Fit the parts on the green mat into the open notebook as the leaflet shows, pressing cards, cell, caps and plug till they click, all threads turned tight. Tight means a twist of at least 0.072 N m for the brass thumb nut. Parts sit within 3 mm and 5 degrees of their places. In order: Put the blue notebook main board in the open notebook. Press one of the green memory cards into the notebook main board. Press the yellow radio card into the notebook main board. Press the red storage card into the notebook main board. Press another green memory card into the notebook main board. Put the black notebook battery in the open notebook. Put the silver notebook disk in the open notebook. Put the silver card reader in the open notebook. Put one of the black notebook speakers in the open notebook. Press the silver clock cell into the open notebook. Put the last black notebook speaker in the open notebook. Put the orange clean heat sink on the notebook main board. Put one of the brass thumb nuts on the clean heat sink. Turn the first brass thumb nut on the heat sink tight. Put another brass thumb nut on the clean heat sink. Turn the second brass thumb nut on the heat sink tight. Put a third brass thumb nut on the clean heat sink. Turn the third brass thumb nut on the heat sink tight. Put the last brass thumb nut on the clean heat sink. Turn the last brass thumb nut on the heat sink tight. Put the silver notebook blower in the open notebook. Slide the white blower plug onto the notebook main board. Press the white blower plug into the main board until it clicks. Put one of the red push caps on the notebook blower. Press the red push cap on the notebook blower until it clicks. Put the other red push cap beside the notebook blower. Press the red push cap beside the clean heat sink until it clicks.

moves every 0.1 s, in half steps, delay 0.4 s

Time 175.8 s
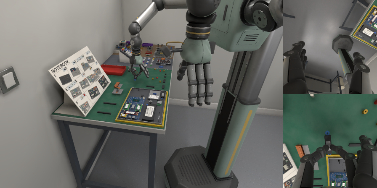C532 R494637535500600500599500487001t500489644i523583643m500507646r477585642e527526587 L538566368500600501483499598126t500576645i523426647m500426647r477426647e600484333

R534498400
R534498400e459512416
R536498398498502500500
R534498400
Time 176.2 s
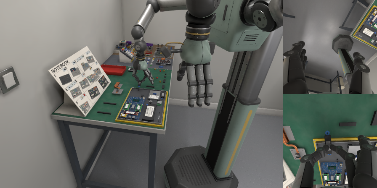C532 R501637513500600500599500485001t500489644i523580644m500507646r477585642e517529573 L538566368500600501483499598126t500576645i523426647m500426647r477426647e600484333

R535500402500502500500
R536500400
R538498400
R536498400500502500500e489496393
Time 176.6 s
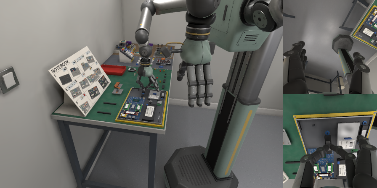C532 R509637490500600499599500484001t500489644i523578645m500507646r477585642e510533554 L538566368500600501483499598126t500576645i523426647m500426647r477426647e600484333

R534498400e495486388
R533498402498502500500e504494397
R535498406
R532502416
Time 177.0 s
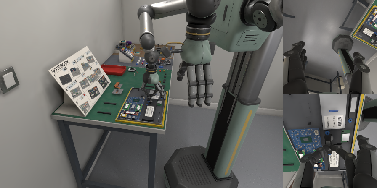C532 R517637468500600500599500483000t500489644i523578645m500507646r477585642e506535531 L538566368500600501483499598126t500576645i523426647m500426647r477426647e600484333

R522516442500500500500
R511526471
R505518491
R502506502
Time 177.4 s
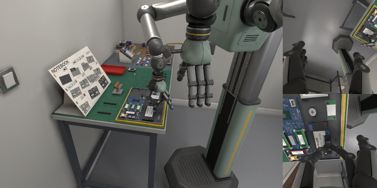C532 R524637446501600500598499482000t500489644i523578645m500507646r477585642e509536510 L538566368500600501483499598126t500576645i523426647m500426647r477426647e600484333

hold
hold
hold
hold
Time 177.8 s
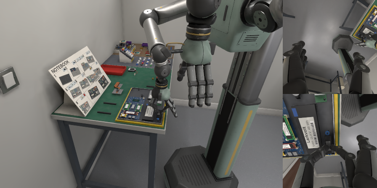C532 R526641440501600500598499482000t500489644i523578645m500507646r477585642e511539505 L538566368500600501483499598126t500576645i523426647m500426647r477426647e600484333

R502498502
R502498504
hold
hold
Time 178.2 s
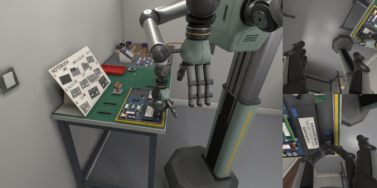C532 R526641440501600500598499482000t500489644i523578645m500507646r477585642e511539505 L538566368500600501483499598126t500576645i523426647m500426647r477426647e600484333

hold
hold
hold
hold
R504504504500502500500
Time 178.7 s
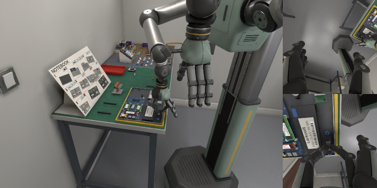C532 R526641440501600500598499482000t500489644i523578645m500507646r477585642e511539505 L538566368500600501483499598126t500576645i523426647m500426647r477426647e600484333

R506508503
R506512501
R502512502
R502510502
R502508504
R502506504
R502504502
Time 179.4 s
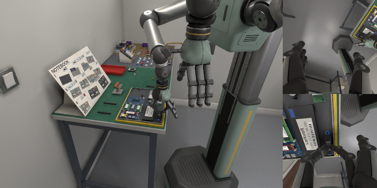C532 R527643440501600500598499481000t500488644i523578645m500507646r477585642e511540505 L538566368500600501483499598126t500576645i523426647m500426647r477426647e600484333

R502502502
hold
hold
hold
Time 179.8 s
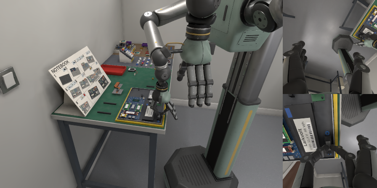C532 R527645440501600500598499481001t500488644i523578645m500507646r477585642e512541505 L538566368500600501483499598126t500576645i523426647m500426647r477426647e600484333

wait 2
Rt500506497i500502499m500490495r500502499
Rt500502499i500512493m500497498r500508494
Rt500497500i500518489m500505500r500513491
Rt500495501i500515491m500508501r500510492
Rt500494501i500513491m500509501r500510492
Rt500494501i500510492m500506501
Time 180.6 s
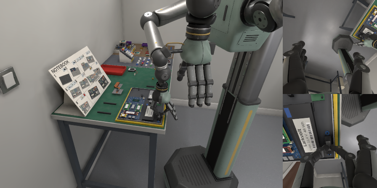C532 R527645440501600500598499481001t500488644i523579645m500507646r477586642e512542505 L538566368500600501483499598126t500576645i523426647m500426647r477426647e600484333

Rt500495501m500502500r500508493
Rt500496501
R500486502r500504496
R500464502r500503498
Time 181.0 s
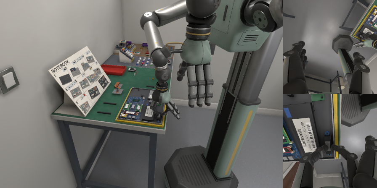C532 R527646440501600500598499481011t500485645i523597634m500514647r477596635e512542505 L538566368500600501483499598126t500576645i523426647m500426647r477426647e600484333

R490456517t500497500m500504500r500502498
R468462541t500496499m500506500
R448476561r500501499
R439490570
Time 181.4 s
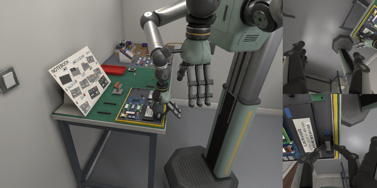C532 R527643440501600500598499481016t500481645i523602629m500515647r477601631e511540505 L538566368500600501483499598126t500576645i523426647m500426647r477426647e600484333

R433496575t500499500
R431498577e491480569
R433498577e495480567
R433498577e498484564
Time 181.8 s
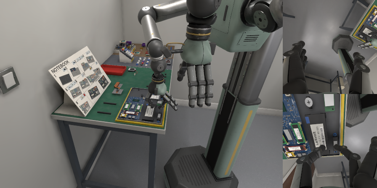C532 R518637449501600500598499481024t500478645i523602629m500520647r477603629e507535518 L538566368500600501483499598126t500576645i523426647m500426647r477426647e600484333

R433500577e500482556
R433498577e501484550
R433498577
R433498577
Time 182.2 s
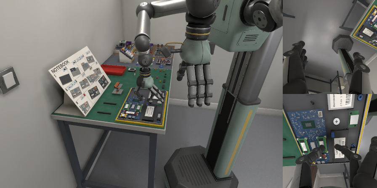C532 R503637465501600500598499481025t500477645i523602629m500521647r477603629e506531533 L538566368500600501483499598126t500576645i523426647m500426647r477426647e600484333

R433498575
R433498577
R435498577
R433498577
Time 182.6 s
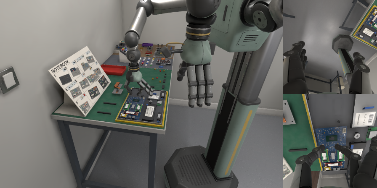C532 R488637482501600500598499481025t500477645i523602629m500521647r477603629e506528545 L538566368500600501483499598126t500576645i523426647m500426647r477426647e600484333

R438504568
R449514557
R468524541500500502500
R486534519
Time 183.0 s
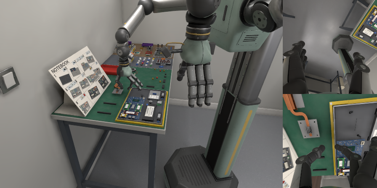C532 R472637499501600500598499481025t500477645i523602629m500521647r477603629e508526552 L538566368500600501483499598126t500576645i523426647m500426647r477426647e600484333

R497530506
hold
R502500502
hold
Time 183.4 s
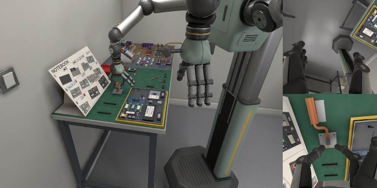C532 R462641509501600500598499481025t500477645i523602629m500521647r477603629e508529552 L538566368500600501483499598126t500576645i523426647m500426647r477426647e600484333

hold
hold
hold
hold
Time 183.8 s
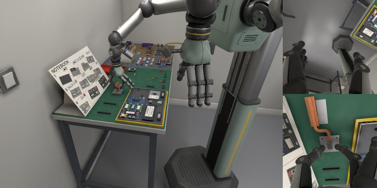C532 R462644510500600500598500481025t500477645i523602629m500521647r477603629e508530551 L538566368500600501483499598126t500576645i523426647m500426647r477426647e600484333

R502510500
R504522500500498500500
R504522500
R502514502
R502506502
hold
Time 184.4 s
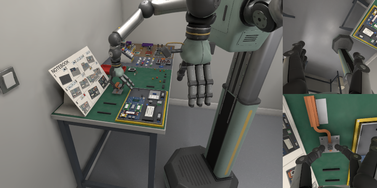C532 R462646509500600500598500482025t500477645i523602629m500521647r477603629e508532550 L538566368500600501483499598126t500576645i523426647m500426647r477426647e600484333

Rt500501500m500499500
Rt500504500m500495500
hold
Rt500504500
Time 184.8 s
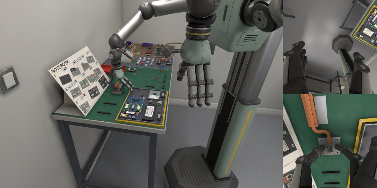C532 R462648509500600500598500482025t500478645i523602629m500521646r477603629e508533550 L538566368500600501483499598126t500576645i523426647m500426647r477426647e600484333

Rt500504500m500495500
Rt500504500m500495500
Rt500504500
Rt500504500m500501500
Rt500501500m500497499
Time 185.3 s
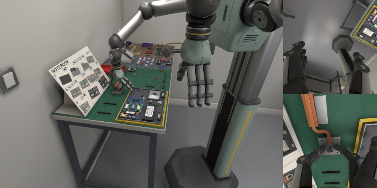C532 R462648509500600500598500482018t500481645i523602629m500516646r477603629e508533550 L538566368500600501483499598126t500576645i523426647m500426647r477426647e600484333

Rt500503498i500496503m500493497r500495504
Ri500494505m500492497r500494505
Rt500504499i500494505r500494505
Ri500495504m500493498r500494505
Ri500494504r500494505
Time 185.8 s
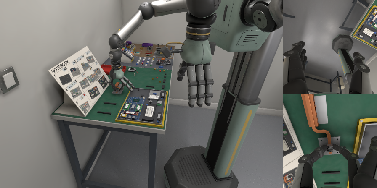C532 R462648509500600500598500482014t500483645i523602629m500515647r477603629e508533549 L538566368500600501483499598126t500576645i523426647m500426647r477426647e600484333

Ri500494504r500493505
Rt500506498i500495504m500489496r500496502
Rt500515493m500476488r500499500
Rt500525487i500495503m500463477r500497501
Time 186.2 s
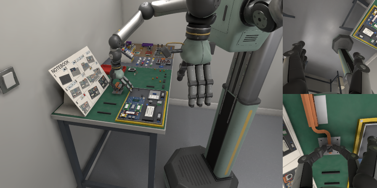C532 R462648509500600500598500482012t500484645i523596634m500514646r477596635e508533550 L538566368500600501483499598126t500576645i523426647m500426647r477426647e600484333

R502490504t500528484i500494504m500459471r500493504
R502478502i500494504m500459472e496482496
R502460502i500493504r500494503
R508450497i500496502r500494503
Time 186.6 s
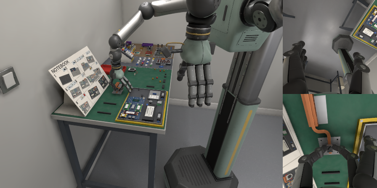C532 R462648509500600500598500482010t500484644i523591638m500513646r477591638e508533550 L538566368500600501483499598126t500576645i523426647m500426647r477426647e600484333

R528454477r500494503
R550468457i500498501
R565484443
R570492435i500497501
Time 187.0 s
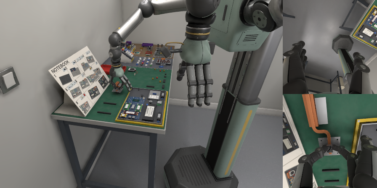C532 R462642509500600500598500482009t500485644i523583643m500512646r477583642e508528552 L537566368500600501483499598126t500576645i523426647m500426647r477426647e600484333

R572498435
R572500437
R571500441i500499501
R567500443
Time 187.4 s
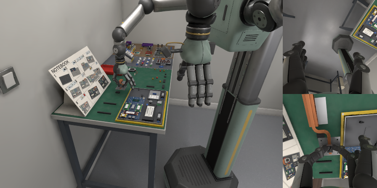C532 R473637499500600500598500482009t500485644i523581644m500512646r477578645e508526552 L538566368500600501483499598126t500576645i523426647m500426647r477426647e600484333

R550508457
R530516475e497512474
R515512490e498506484
Re499502494
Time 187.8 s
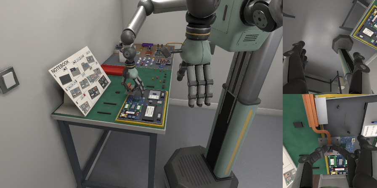C532 R489637485500600500598500482009t500485644i523579645m500512646r477578645e507529546 L538566368500600501483499598126t500576645i523426647m500426647r477426647e600484333

hold
hold
R502498502
hold
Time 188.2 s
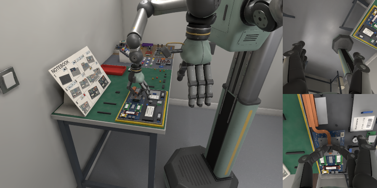C532 R494639480500600500598500482009t500485644i523578645m500512646r477578645e507530543 L538566368500600501483499598126t500576645i523426647m500426647r477426647e600484333

hold
hold
hold
hold
hold
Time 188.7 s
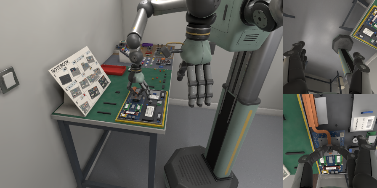C532 R494639480500600500598500482009t500485644i523578646m500512646r477578645e507530543 L538566368500600501483499598126t500576645i523426647m500426647r477426647e600484333

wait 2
R500504502506500499500
R498510502510500499500
R500512502508500499500
R502512502
R502512502
R502512504
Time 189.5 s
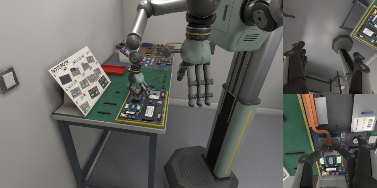C532 R494641480501600503598500482009t500485644i523578646m500512646r477578645e506531540 L538566368500600501483499598126t500576645i523426647m500426647r477426647e600484333

R502510504
R502508504
R500506502
R500506502
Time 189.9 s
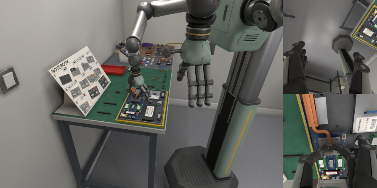C532 R494644480501600505598500482009t500485644i523578646m500512646r477578645e506533538 L538566368500600501483499598126t500576645i523426647m500426647r477426647e600484333

hold
hold
hold
hold
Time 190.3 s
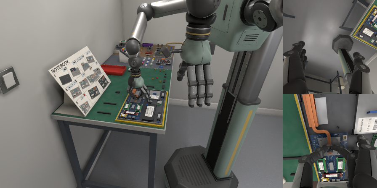C532 R494646480501600505598500482009t500485644i523578646m500512646r477578645e507534537 L538566368500600501483499598126t500576645i523426647m500426647r477426647e600484333

hold
Rt500514494m500477489
Rt500499500m500499500
Rm500501500
hold
R502502504t500500499
Rt500499500m500501500
Rt500495500i500502499m500505500r500502499
Rt500493501i500513493m500508501r500512494
Rt500492501i500517489m500509501r500514492
